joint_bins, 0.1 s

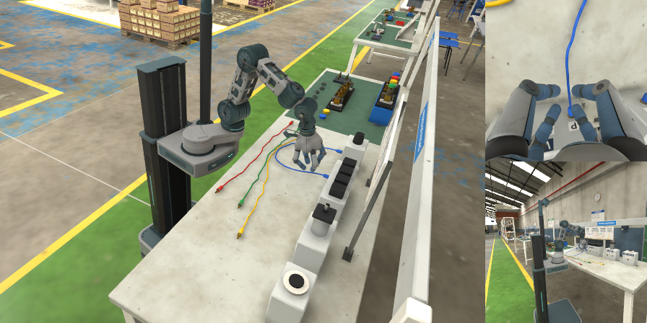R joints -63 67 9 112 -16 47 -43, 525 194 99, 20 18 -96, 60 76 26, 34, tips 0 -27 158, 27 0 158, 0 26 158, -26 0 157. Torso joints 585. Base. Camera 919 -820 866, -47 65 -60, 77 64 8

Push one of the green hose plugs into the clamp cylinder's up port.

125 147 109 151 123 112 131 78 128 127 128 129 128 128 128 129 128 127 128 128 128 128 128 128
